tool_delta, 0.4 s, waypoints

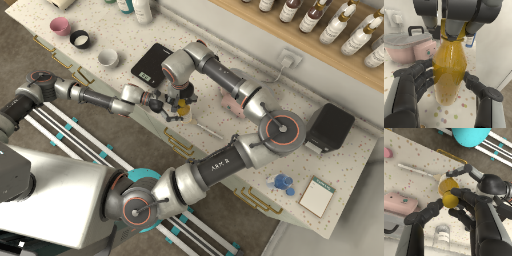R -53 765 350, 0 100 0, -99 0 17, 23, tips 0 -16 144, 23 14 145, 0 25 147, -23 6 142. L -61 856 347, 94 17 -28, -29 -1 -96, 52, tips 0 36 144, 23 -33 147, 0 -33 147, -23 -34 147. Base. Camera 938, -2 95 30, 100 2 0

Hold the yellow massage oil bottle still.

R500499500500500516485t500521490i500493497m500475491r500500500 L500500501501500500485t500473493i500516497m500517496r500517496 B500500500
